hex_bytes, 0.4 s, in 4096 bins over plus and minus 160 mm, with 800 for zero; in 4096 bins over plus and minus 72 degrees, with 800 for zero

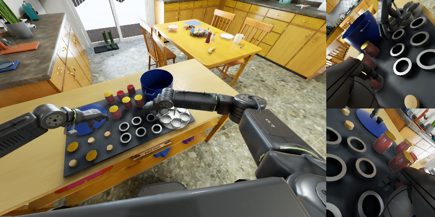R -72 532 367, 0 100 0, -91 0 41, 66, tips 13 0 105, 20 78 106, 5 79 105, -8 33 56, -18 33 50. L -305 484 282, 1 100 2, -63 2 -77, 37, tips 13 -5 105, 13 -73 105, 5 -37 62, -8 -34 55, -18 -33 50. Base. Camera 582, 0 79 62, 100 0 0

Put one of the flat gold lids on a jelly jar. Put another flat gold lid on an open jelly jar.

8008008008008008002F58008008008008008008008008008008008008008008009EEBBC8F77F880789C8B9800800800800800800800800800800800800800800800800800800
